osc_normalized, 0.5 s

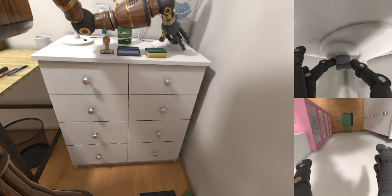R 666 31 1266, 0 0 -100, 0 100 0, 126, tips 0 -75 145, 23 74 147, 0 74 147, -23 74 147. L 597 607 915, 43 58 -69, -72 68 13, 26, tips 0 24 145, 23 -81 144, 0 -20 147, -23 -81 144. Camera 340 -224 1075, 14 83 -54, 99 -12 8

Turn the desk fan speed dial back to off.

[0.000, 0.000, 0.000, 0.000, 0.000, 0.000, -1.00, 0.000, 0.000, 0.000, 0.000, 0.000, 0.000, 0.000, 0.000, 0.000, 0.000, 0.000, 0.000, 0.003, -0.003, 0.002, -0.024, -0.024, 0.281, 0.82, 0.000, 0.000, 0.000, 0.000, 0.000, 0.000, 0.000, 0.000, 0.000, 0.000, 0.000, 0.000]
